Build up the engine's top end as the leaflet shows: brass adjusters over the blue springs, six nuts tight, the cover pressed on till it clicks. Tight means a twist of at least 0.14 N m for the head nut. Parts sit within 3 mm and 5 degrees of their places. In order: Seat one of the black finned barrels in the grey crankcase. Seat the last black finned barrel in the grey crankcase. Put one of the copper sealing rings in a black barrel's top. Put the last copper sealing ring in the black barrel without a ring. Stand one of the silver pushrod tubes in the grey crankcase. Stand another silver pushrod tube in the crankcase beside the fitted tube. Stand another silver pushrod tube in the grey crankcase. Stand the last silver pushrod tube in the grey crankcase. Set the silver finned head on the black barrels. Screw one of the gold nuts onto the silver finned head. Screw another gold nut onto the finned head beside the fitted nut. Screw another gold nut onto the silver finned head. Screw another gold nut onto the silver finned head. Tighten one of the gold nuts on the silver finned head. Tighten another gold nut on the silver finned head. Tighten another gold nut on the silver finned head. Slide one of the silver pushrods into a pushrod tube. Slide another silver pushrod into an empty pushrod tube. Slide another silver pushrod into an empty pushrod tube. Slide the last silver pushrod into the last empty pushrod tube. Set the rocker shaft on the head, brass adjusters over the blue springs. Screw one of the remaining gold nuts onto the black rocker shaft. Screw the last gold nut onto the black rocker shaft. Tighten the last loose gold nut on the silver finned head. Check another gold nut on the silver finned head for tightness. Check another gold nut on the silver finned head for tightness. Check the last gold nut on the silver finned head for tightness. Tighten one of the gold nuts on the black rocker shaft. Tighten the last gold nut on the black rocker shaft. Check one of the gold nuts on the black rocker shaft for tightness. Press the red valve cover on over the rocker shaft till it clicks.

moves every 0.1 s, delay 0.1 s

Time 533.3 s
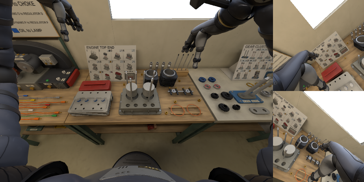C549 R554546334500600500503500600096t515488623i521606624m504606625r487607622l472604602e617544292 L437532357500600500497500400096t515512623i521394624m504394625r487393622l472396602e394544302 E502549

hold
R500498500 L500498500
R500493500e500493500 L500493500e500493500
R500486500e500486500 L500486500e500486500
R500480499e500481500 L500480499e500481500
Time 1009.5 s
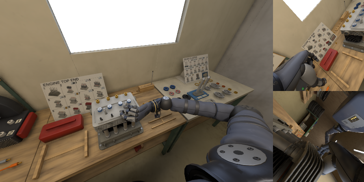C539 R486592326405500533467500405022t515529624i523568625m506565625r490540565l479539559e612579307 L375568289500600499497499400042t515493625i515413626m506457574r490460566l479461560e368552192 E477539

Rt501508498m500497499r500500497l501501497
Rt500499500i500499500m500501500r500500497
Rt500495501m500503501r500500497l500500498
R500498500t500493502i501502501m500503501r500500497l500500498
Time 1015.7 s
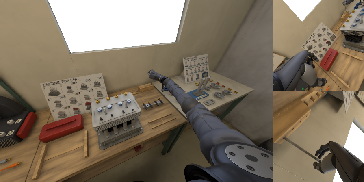C539 R542606454504500600400500504016t515531624i524563625m506562626r490540565l478540559e572589328 L375568288500600499497499400042t515493625i515413626m506457574r490460566l479461560e368551192 E477539

Rt500504500i500496500m500494500
Rt500504500i500496500m500494500
Rt500504500i500496500m500494500
Rt500499500i500495500m500499499
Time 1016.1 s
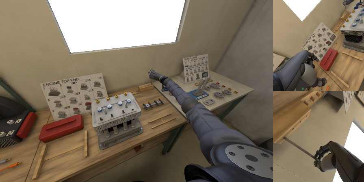C539 R542606454504500600400500504006t515535625i524558625m506555626r490540565l478540559e572589328 L375568288500600499497499400042t515493625i515413626m506457574r490460566l479461560e368551192 E477539

Ri500495500
Rt500500499i500495500
Rt500507498i499499499m500496499
Rt501513497i499498498m500493498r500500498l501500498
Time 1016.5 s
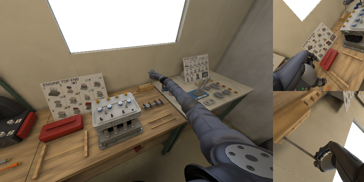C539 R542606454504500600400500504004t515535625i524553626m506554625r490540565l478540559e572589328 L375568289500600499497499400042t515493625i515413626m506457574r490460566l479461560e368551192 E477539

Rt501516495i499496497m499492497r500500497
Rt501512496i499494497l501500497
Ri498493498r500500497
Rl500500498
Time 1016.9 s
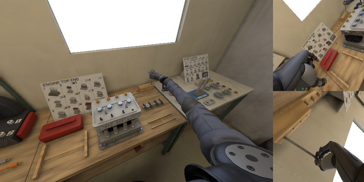C539 R542606454504500600400500504000t515541623i524553624m506550625r491540563l479540557e572588328 L375568288500600499497499400042t515493625i515413626m506457574r490460566l479461560e368551192 E477539

Rr499500497l500500498
Rr499500497l500500498
hold
Rt501508498i499495498m500496498l500500499
